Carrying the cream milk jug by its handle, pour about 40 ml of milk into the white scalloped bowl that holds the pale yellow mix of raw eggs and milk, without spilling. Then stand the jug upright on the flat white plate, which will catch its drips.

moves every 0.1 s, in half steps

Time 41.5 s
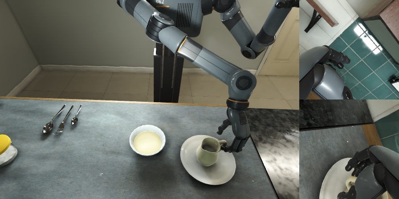C542 R569632339467594511534522409043t517519624i527580625m506577624r485575621e511560416 L594530359406506466466500594096t517513622i529394624m506393625r482393621e635600455

hold
hold
hold
Rm500499500
hold
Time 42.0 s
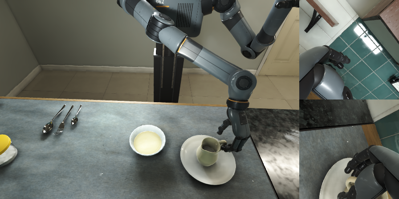C542 R569632339467594510534522409040t517519624i526575624m506576624r485575621e511560417 L594530359406506466466500594096t517513622i529394624m506393625r482393621e635600455

hold
Rm500499500e500512502
R502498500500500498500t500497500i500503500m500502500r500503500
R502500498t500491500i501508500m500508500r499508500
R504496494496500498500t500489500i501511500m500511500r499511500
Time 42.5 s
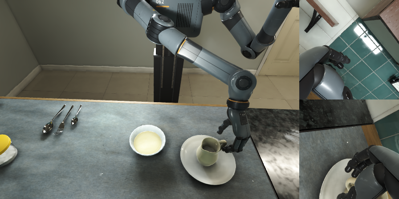C542 R569632338468594511534522409045t517516624i526578625m506578625r485578621e512561417 L594530359406506466466500594096t517513622i529394624m506393625r482393621e635600455

R511488489492498496500
R515476487490498497500
R517462489494498496500i500501500r500501500
R518450493496498498500
R516440503
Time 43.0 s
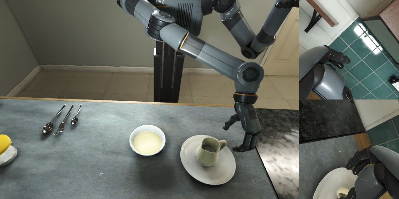C542 R573624335470595504536515408062t517508624i527586624m506586624r484586621e512558417 L594530359406506466466500594096t517513622i529394624m506393625r482393621e635600455

R511434511e477448479
R501432520e458432475
R494436526e454438477
R491452525
R493470518
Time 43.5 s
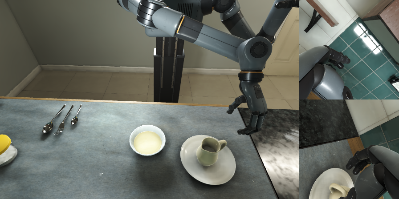C542 R574607341470595503536514408062t517507624i527586625m506586624r484586621e503544411 L594530359406506466466500594096t517513622i529394624m506393625r482393621e635600455

R498484508
R500496502
R500502500500500500500
hold
hold
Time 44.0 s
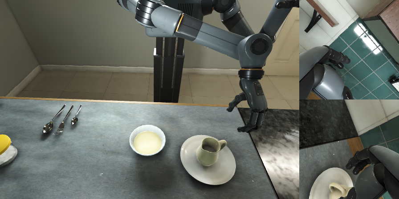C542 R574606342470595503536515408062t517507624i527586625m506586624r484586621e502543410 L594530359406506466466500594096t517513622i529394624m506393625r482393621e635600455

hold
hold
hold
hold
hold
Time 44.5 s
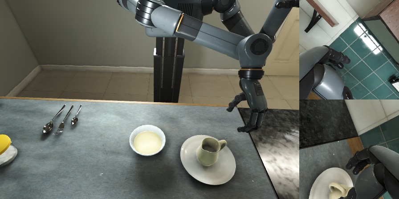C542 R573606341470595503536515408062t517507624i527586625m506586624r484586621e502543410 L594530359406506466466500594096t517513622i529394624m506393625r482393621e635600455

hold
hold
hold
hold
hold
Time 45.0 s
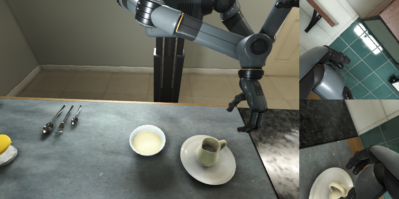C542 R573606342470595503536515408062t517507624i527586625m506586624r484586621e502543410 L594530359406506466466500594096t517513622i529394624m506393625r482393621e635600455

hold
hold
hold
hold
hold
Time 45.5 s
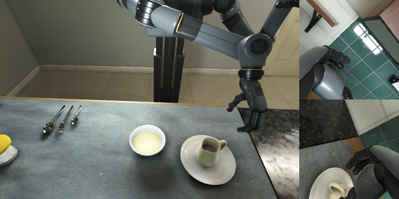C542 R573606341470595503536515408062t517507624i527586625m506586624r484586621e502543410 L594530359406506466466500594096t517513622i529394624m506393625r482393621e635600455

done
